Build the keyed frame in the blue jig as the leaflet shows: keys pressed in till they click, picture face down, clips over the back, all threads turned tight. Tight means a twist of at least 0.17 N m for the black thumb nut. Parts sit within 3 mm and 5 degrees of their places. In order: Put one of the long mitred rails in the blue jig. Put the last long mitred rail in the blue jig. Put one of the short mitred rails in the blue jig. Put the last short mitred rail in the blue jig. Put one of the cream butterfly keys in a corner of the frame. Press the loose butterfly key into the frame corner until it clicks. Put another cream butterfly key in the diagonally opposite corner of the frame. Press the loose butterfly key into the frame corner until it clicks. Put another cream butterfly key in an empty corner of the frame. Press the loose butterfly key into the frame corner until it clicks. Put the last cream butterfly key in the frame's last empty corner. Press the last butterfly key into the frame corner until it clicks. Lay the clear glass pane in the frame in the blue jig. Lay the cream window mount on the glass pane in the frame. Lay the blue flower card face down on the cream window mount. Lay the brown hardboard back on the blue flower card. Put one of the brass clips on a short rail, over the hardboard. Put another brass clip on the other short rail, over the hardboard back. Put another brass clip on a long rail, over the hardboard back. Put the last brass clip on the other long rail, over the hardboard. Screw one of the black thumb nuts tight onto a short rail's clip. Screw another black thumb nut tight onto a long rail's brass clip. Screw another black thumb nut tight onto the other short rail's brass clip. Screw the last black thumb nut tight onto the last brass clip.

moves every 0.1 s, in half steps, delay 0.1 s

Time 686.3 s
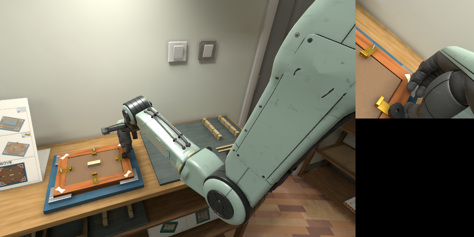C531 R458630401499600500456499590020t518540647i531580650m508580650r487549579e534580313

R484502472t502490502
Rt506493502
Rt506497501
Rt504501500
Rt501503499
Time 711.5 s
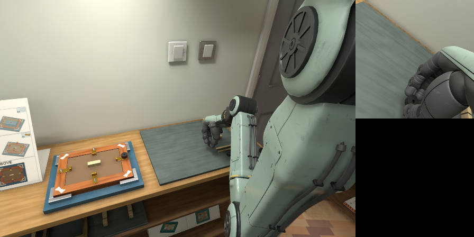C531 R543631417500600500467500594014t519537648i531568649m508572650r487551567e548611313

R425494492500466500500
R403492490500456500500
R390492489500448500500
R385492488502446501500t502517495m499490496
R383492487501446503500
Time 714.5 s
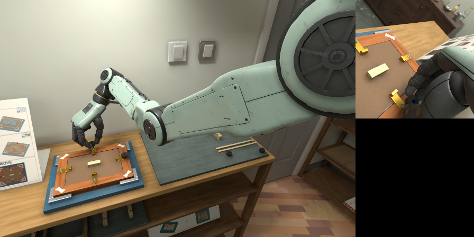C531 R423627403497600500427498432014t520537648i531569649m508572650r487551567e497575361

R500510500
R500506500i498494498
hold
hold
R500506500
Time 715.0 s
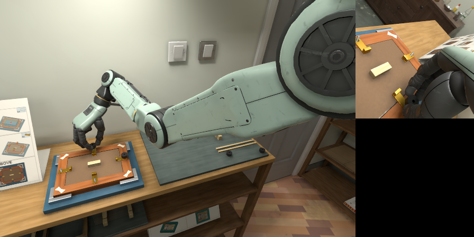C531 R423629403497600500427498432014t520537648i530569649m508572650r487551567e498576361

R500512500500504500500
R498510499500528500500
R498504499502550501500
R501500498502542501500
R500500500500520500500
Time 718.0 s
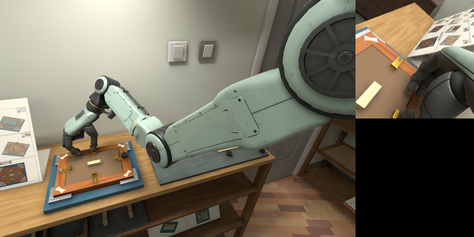C531 R416630396500600500411500455034t524527649i530580649m508580650r487549579e498583352

R493500545t491504499
R518500544502498501500t490499500
R538500530t492495501
R545500507t496492501
R541502483t500491501
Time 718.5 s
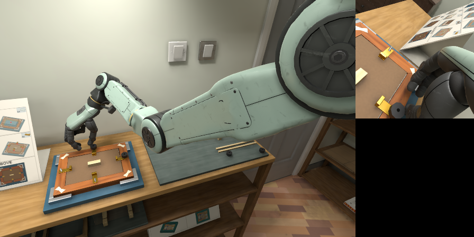C531 R416630405500600500411500455024t516537647i530580649m508580650r487549579e497578358

R523502467t503494501
R502500459t504497501
R480500464
R464502478t503502500
R459500498t502505499
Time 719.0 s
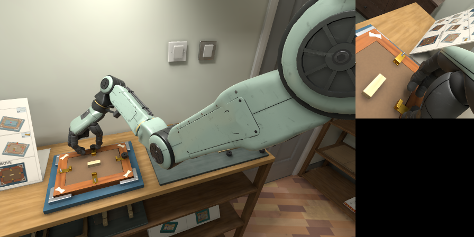C531 R420630397500600500411500455037t518524649i530580649m508580650r487549579e501585352

R461500518t499509499
R474500535t496509499
R491500549t491508499
R516500547t489501500
R538500533t491496500
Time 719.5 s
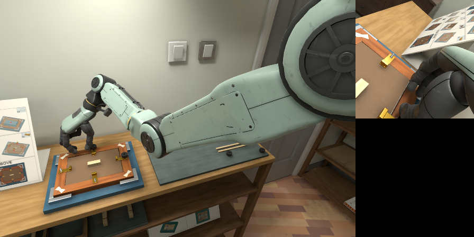C531 R413630401500600500411500455024t524537648i530580649m508580650r487549579e495578356

R547500508t495492501
R541502483t499491501
R523502467t502492502
R502500459t505495501
R480500464t505498501
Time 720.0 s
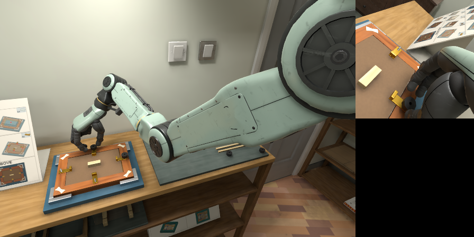C531 R422630401500600500411500455032t514529648i530580649m508580650r487549579e501584354

R465502476t506503500
R459500498t504506500
R461502518t500510499
R474500535t497510499
R491500549t492508498
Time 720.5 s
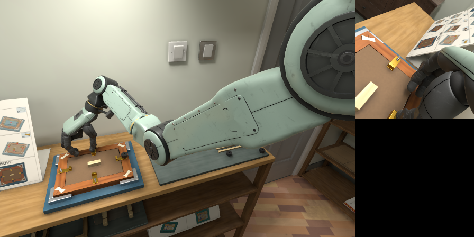C531 R415630397501600499411500455036t528525650i530580649m508580650r487549579e497581353

R514500546t490502499
R536500534t490496500
R546502509t493491502
R545502488t497488502
R527502486t501489502
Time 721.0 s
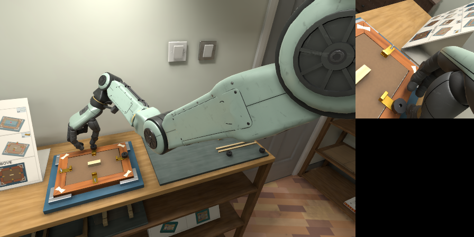C531 R418630405500600500411500455023t514538647i530580649m508580650r487549579e498579357

Rt504493502
Rt504499501
Rt504503500
R500500500t503505500
R501498498
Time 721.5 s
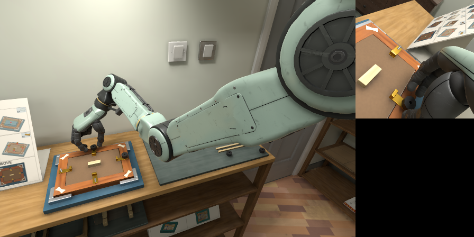C531 R422631403500600500411500455032t518529649i530580649m508580650r487549579e501582355

R502496497
R506490490
R513482480t501502499
R521486466
R528500458
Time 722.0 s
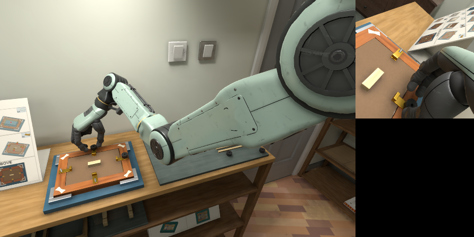C531 R423628401500600500411500455029t519532649i530580649m508580650r487549579e502584353

R520518470
R510528487t500499500
R505520499
R506508501
R506500501
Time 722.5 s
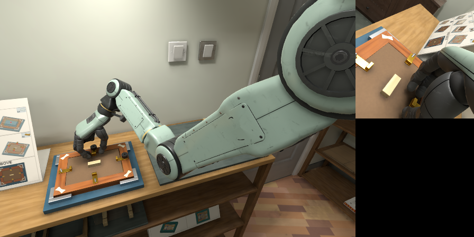C531 R428632394500600500411500455029t520532648i530580649m508580650r487549579e506591348

R504500500
R504500500
R502500501
R497498501
R494494499
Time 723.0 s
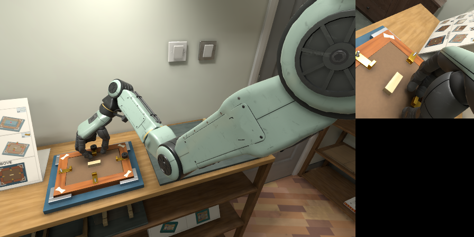C531 R429632395500600500411500455029t520532648i530580649m508580650r487549579e507591348

R490482501
R485472505
R474480512
R466498517
R477512511
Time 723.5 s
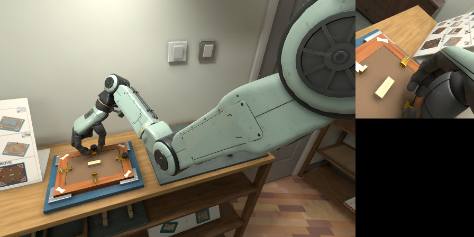C531 R425628396500600500411500455029t520532648i530580649m508580650r487549579e504588350

R491516506
R498510503
R495502501
R481500493
R465502488t498501500
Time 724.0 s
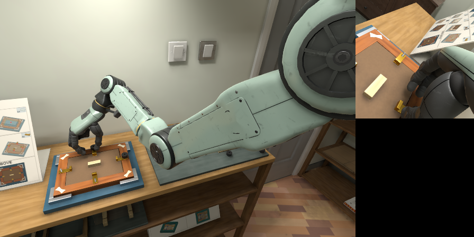C531 R421630397500600500411500455030t521531648i530580649m508580650r487549579e501585352

R459502498
R462502516t496504500
R478502536
R498500546t494500500
R521500539t496498500
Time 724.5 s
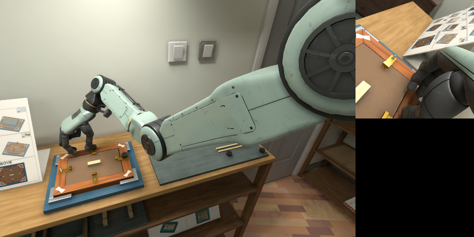C531 R413630399500600500411500455026t520535648i530580649m508580650r487549579e496579355

R536500525t498496501
R542500500t501497501
R537500482t502497500
R521502485t504498500
R506500494t505500500
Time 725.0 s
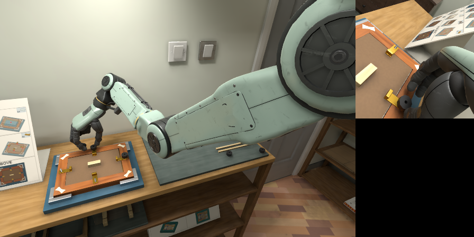C531 R421630403500600500411500455030t516531649i530580649m508580650r487549579e500582356

hold
Rt503502500
hold
hold
R500494500t501503499
R498490503t500503499
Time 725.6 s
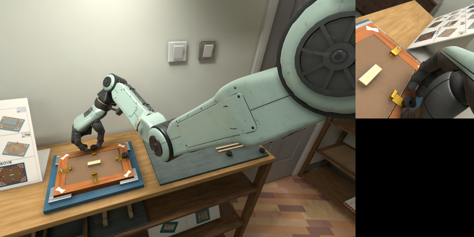C531 R422630403500600500411500455031t521530649i530580649m508580650r487549579e501582355

R485490517
R468496525
R457500509t499502500
R457504486t499500500
R476506481
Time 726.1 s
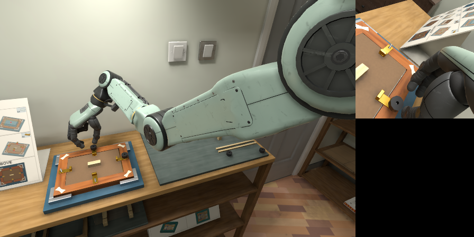C531 R416629406500600499411500455028t521533648i530580649m508580650r487549579e496576359

R499506490t499499500
R522506506
R537502516
R543502503t501497501
R539502486t502496501
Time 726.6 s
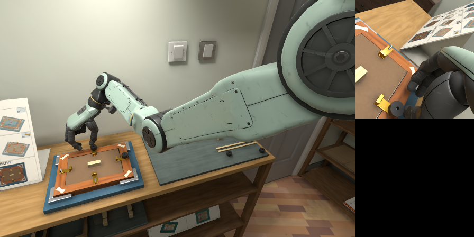C531 R416630405500600500411500455026t518535648i530580649m508580650r487549579e497578358

R524502484t503496501
Rt504498501
R499500497
Rt500501500
hold
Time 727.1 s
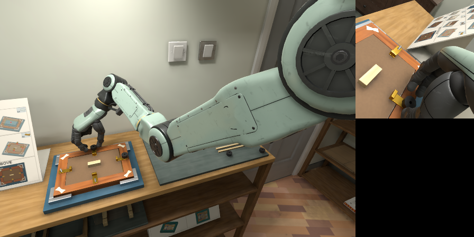C531 R422630403500600500411500455031t520530649i530580649m508580650r487549579e501582355

Rt499502499
Rm500498500
R503500502i500497501m500495500
R507502504t500501500m500495500
R508502502t500500501i500496500m500495500
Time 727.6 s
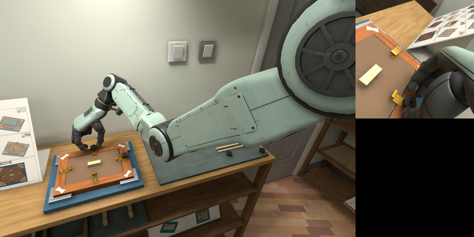C531 R422631403500600500411500455029t519531648i530580650m508578650r487549579e501582355

Rt500499500i500494499m500495500
Ri500494500m500495500
Rm500499500
Rt500504499i500500499m500499499
R502500501500504500500t501513498i500497498m500495498r500500498
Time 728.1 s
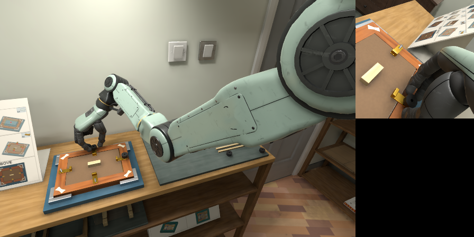C531 R423631403500600500411500455022t519531648i530572650m508572650r487549579e502583355

R501500503500528500500t502522495i499492497m499490496r500500496
R502500501500554500500t503525492i498488496m499487494
R501500498500564500500r500500497
R501500498500564500500t502524491i498486495m499487494r500500497
R498500499502564501500t502524492r500500497
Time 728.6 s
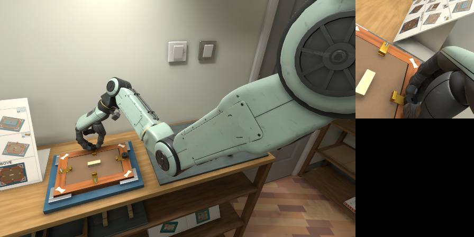C531 R423631403500600499401500486013t520538648i531572649m508570649r487549575e506590348

R498498499502566501500r500501497
R498498499500566500500r500501497
R498500499501564498500
R498498499503564499500r500501497
R499498497503564499500
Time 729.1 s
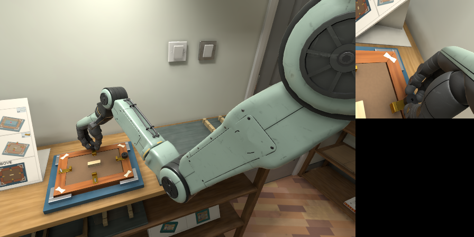C531 R423631403500600499411500547013t519538648i531571649m507569649r487550570e510598336

R498498499500566500500
R500500500500566500500r500501499
R500498500501564498500
R498498499501564498500
R498498499501566498500
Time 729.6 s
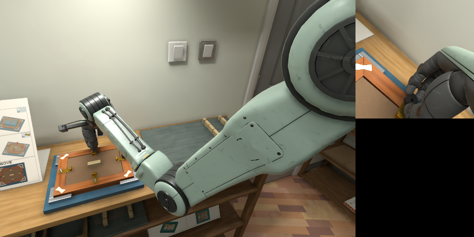C531 R423631403499600499455500589013t519538648i531571649m507570649r487551568e507599329

R498498499501566498500
R498498499501564498500
R498498499499564497500
R497498501498566499500
R497498501498566499500t505524491
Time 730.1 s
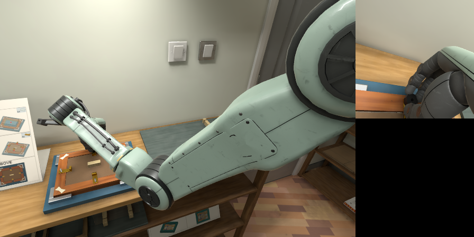C531 R423631403499600500515500599013t518538648i531571649m507570649r487551568e495593330

R498498499499564497500
R498498499499564497500
R499498502500562500500
R499498502498558499500
R498498499498550499500
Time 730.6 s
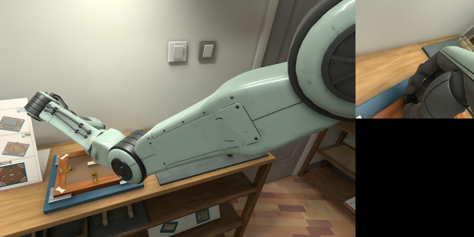C531 R423631403499600501573500568013t519538648i531571649m507570649r487551568e478575338

R498498499498542499500
R499498502498538499500
R500498500498534499500
R500498500497520501500
hold
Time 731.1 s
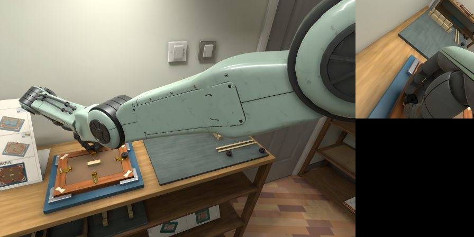C531 R423631403500600501592500540013t518539647i532571649m507570649r487551568e470560344

hold
R500498500500500500500t504517495i497491497m500491496
Rt501505499i499497499m500497499
Rt500499500i501500500m500501500
Ri501500500
Ri500501500
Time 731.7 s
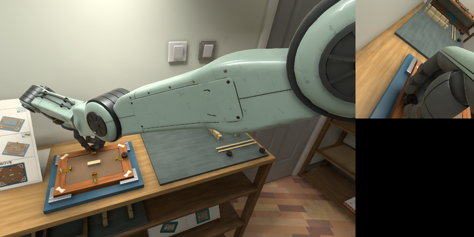C531 R423631403500600500593500537015t518537648i532572649m507571650r487551568e469559345

Rt501500500m500500499
Rt501497500i500503500m500503500
Rt501494500i499507500m500508500r500499504
Ri499507500m500509500r500499506
Rt501498501i499504500m501505500r500499506
R500498500500498500500t501501501r500499506
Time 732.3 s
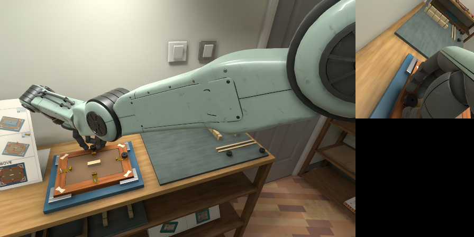C531 R423631403500600500593500537029t519531648i531579650m507579650r487550571e469558345

R500488500500492500500r500499505
R501480498500482500500r500499504
R501486498500468500500r500499503
R501496498500456500500
R501500498501450498500
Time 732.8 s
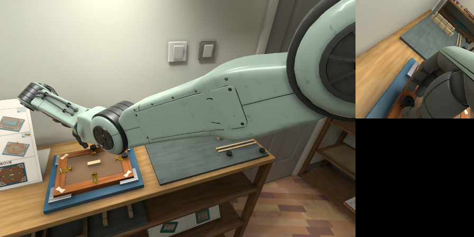C531 R423628403500600500587501550029t519532649i531580650m508581650r487549579e473567342

R500500500501444498500
R500500500500438500500
R502502501500438500500
R503502499502438501500
R501500498502438501500
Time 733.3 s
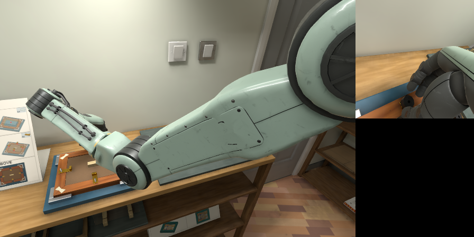C531 R423628403500600500548500587029t519532649i531580650m508581650r487548580e486585333

R500500500500438500500
R500500500500440500500
R502500501500440500500
R502500501499438502500
R502500501499438502500
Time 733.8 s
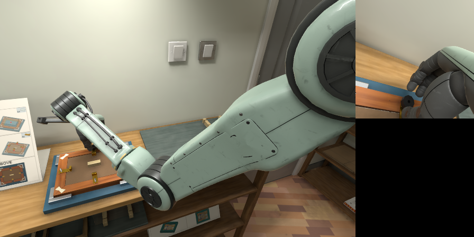C531 R423628403501600500486500599029t519532649i531580650m508581650r487548580e501596329

R500502500500438500500
R500500500500438500500
R502500501499438502500
R502504501499446502500
R502510501499458502500
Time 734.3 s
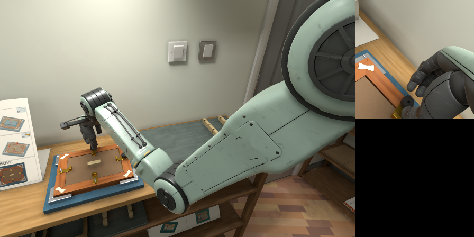C531 R423627403500600501437500578029t519532649i531580650m508581650r487548580e508599331

R500510500499472502500
hold
hold
hold
R500504500t500502500m500499500
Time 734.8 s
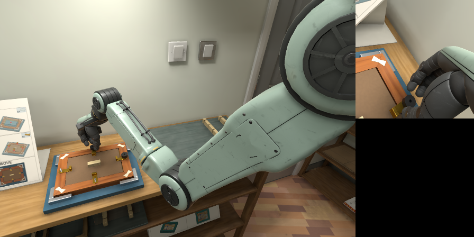C531 R423629403499600500421499562029t519532649i531580650m508581650r487548580e510599333

R500508500t500505500i500496500m500495500
R500508500t500505500
R500508500t500505500i500496500m500495500
Rt500500499i500496500m500495500
Rt500499499i500496500m500495500
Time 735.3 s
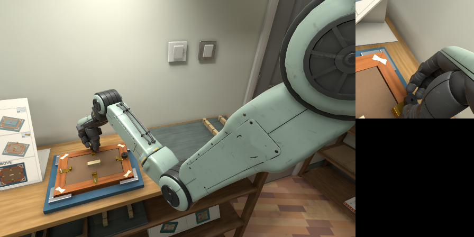C531 R423631403499600500422499562020t520536649i531576650m508575650r487548580e510599333

Rt500499500i500496500m500501500
R500500500498504499500t500504499i500499500m500498499
R501500498498526499500t501516496i499496498m499494497r500500497
R501500498500550500500t502521494i498493497m499490496r500500496
R500500500501562498500i498492497m499490496
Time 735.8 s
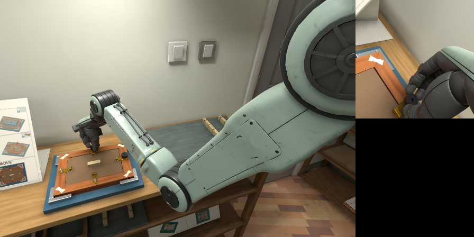C531 R423631403500600499431500572016t519538648i531573649m508573650r487548578e510599332

R500500500501564498500t504517495i499493498r500500496
R500500500501564498500
R501498503500560500500r500500497
R501498503502538501500t506517495i498493498m500489496r500501497
Rt507516495i498494498m500491496r500501497
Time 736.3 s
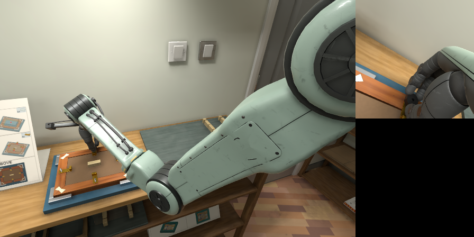C531 R423631403500600500481500598014t516539648i531571649m507573649r487548573e503597329

Rt508518495m500490496r500501497
Rt508521493i498493497m500489495r500501497
R500498500500504500500t508525491i498490496m499487494
R500498500500522500500m499487494r500501498
R499498502498542499500r500502499
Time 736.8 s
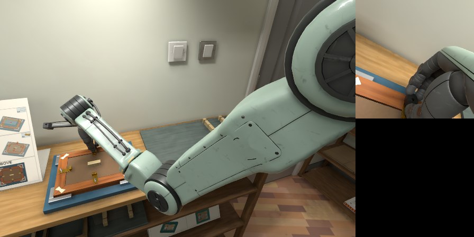C531 R423631403500600500490500599013t516540648i531571649m507572649r487550568e501596329

R501498503498550499500t509524492
R502498501500548500500
R502498501501530498500
hold
R500498500t511524491
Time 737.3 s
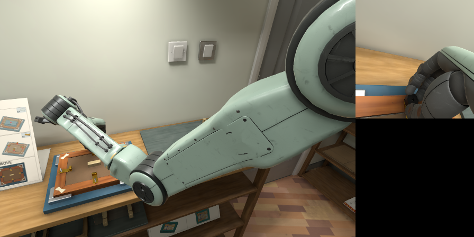C531 R423631403500600500521500598013t516540648i531571649m507572649r487552567e494592330

hold
R500498500500504500500
R502498501500522500500
R502498501500540500500
R500498500500550500500
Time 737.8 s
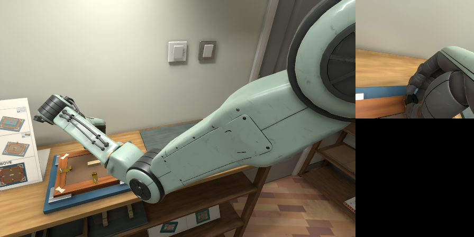C531 R423631403500600500532500595013t516540647i531571649m507572649r487552567e492590331

R500498500500548500500
R503498499500530500500
R503498499t512524491m500486493
hold
hold
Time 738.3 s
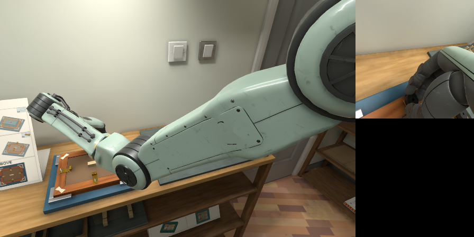C531 R423631403500600500556500583013t517540647i531571649m508573650r487552567e484583334

R502498501500518500500
R500498500500534500500
R500498500500540500500
R503498499500538500500t513524491m499485493
R503498499500524500500
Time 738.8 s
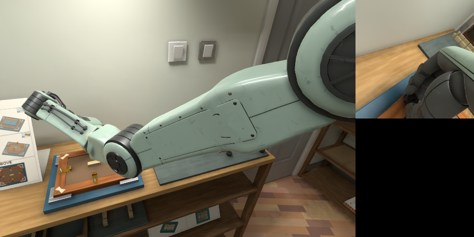C531 R422631403500600500573500568013t517540647i531570649m508573650r487552567e479577337

hold
hold
Rt510518494i498493497m499488495
Rt503506498i499497499m500496498
Rt500499500i500501500m501500500
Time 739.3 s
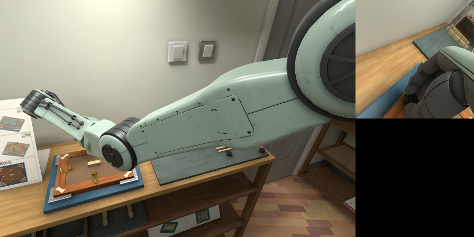C531 R423631403500600500577500563013t517540647i531570649m507573650r487552567e477574338

Rm500501500
Rt501500500i500501500
Rt501500500i500501500m500501500
Rt501498500i500503500m500503500
Rt502495500i499507500m500505500r500498503
Rt503495501i499508501r500497507
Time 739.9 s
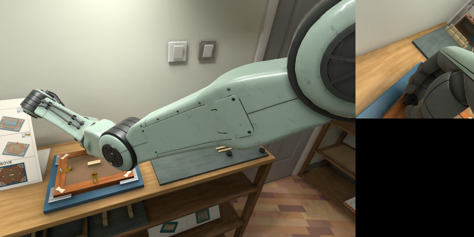C531 R423631403500600500578500563020t516536648i532574649m508577650r487552567e477574338

Rr500497508
R500496500i500501501r500499507
R500476500r500500505
R504458500
R522462502501492503500r500500502
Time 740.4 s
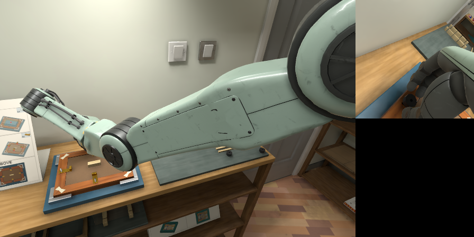C531 R423629403500600500578500563029t519532649i531580650m508580650r487549578e477574338

R542478504502486504500
R550488502503482502500
R552488504503482502500
R567492506500482500500
R589498508496478495500
